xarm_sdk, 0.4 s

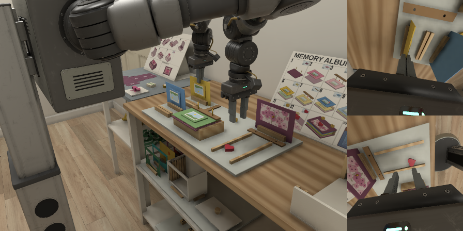R 479 -237 133, 0 0 -100, -100 0 0, 36. L 647 180 125, 3 15 -99, -100 1 -3, 1. Base. Camera -115 -812 512, 47 78 -41, 84 -54 -5
right.set_servo_cartesian([478.6, -237.2, 133.0, -180.0, 0.0, -90.2])
right.set_gripper_position(280)
left.set_servo_cartesian([646.7, 180.5, 124.8, -178.1, 8.5, -90.1])
left.set_gripper_position(7)
base.move(0.0, 0.0, 0.0)

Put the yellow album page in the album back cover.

right.set_servo_cartesian([478.6, -237.1, 132.9, -180.0, 0.0, -90.3])
left.set_servo_cartesian([645.4, 178.6, 158.1, -178.0, 7.3, -88.9])
left.set_gripper_position(0)
